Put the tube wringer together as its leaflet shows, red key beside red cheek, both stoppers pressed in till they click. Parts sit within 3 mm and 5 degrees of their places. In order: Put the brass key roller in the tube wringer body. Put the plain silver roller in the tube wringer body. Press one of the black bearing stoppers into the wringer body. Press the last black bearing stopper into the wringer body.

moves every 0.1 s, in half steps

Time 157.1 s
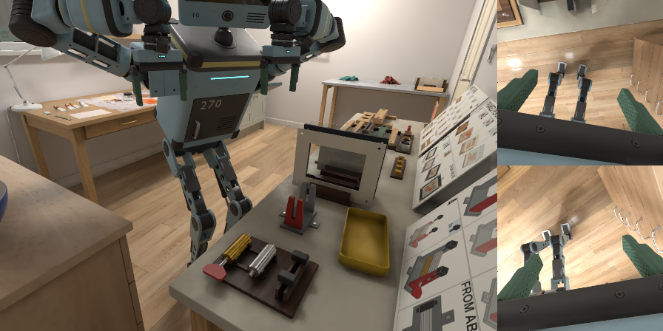C525 R448539438501600500421500439110e371492447 L528536468500600500421500439110e577494526

hold
B505500503
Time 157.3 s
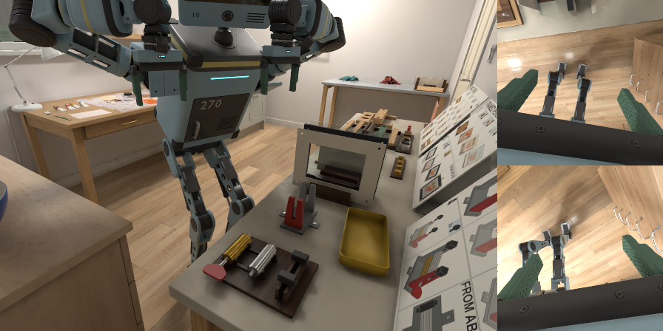C525 R448539438501600500421500439110e371492447 L528536468500600500421500439110e577494526

B517499509
B532498517
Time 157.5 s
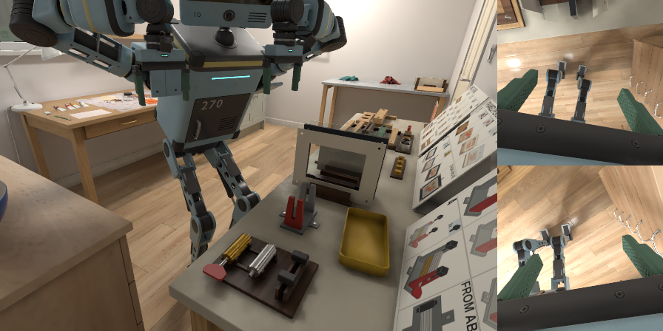C525 R451538436501600499422500437110e374492444 L531536467500600499422500438110e579494525

B546498524
B554498529
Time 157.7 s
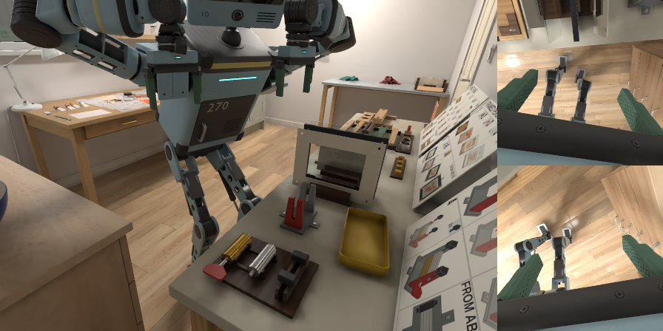C525 R459539428501600499424500435110e383493433 L538536462500600500423500436110e586494522

B556497530
B552497528
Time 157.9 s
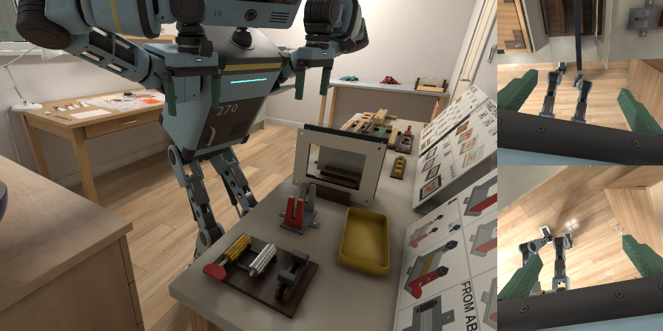C525 R476539415500600500428500431110e396492419 L553536453500600500427500431110e594494518

B543498523
B529499516
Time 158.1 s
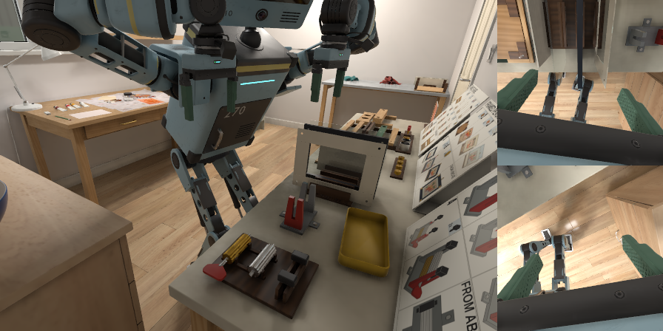C525 R486539408500600500430500429110e407492409 L561537449500600500429500429110e601494514

B513500507
hold
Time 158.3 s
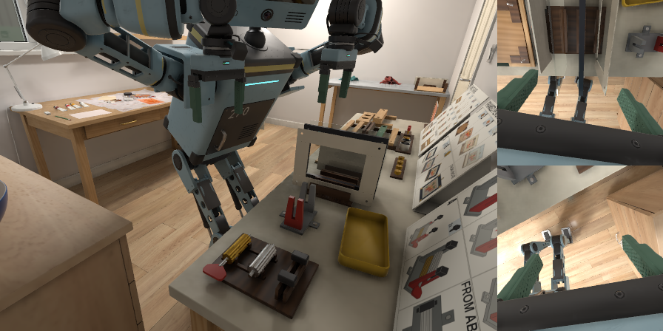C525 R488539407500600500430500428110e411492405 L563537448499600500430500429110e604494513

hold
hold
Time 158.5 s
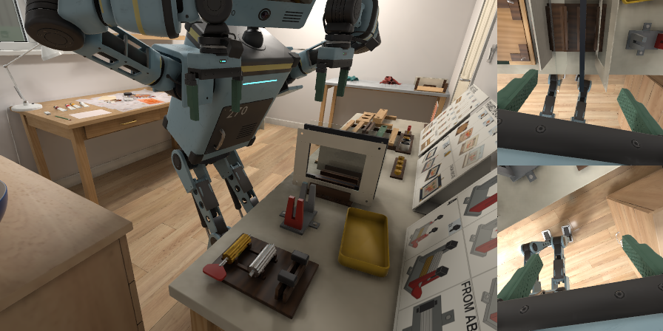C525 R486539408501600500430500428110e410492406 L562536449500600500430500429110e603494513

hold
hold
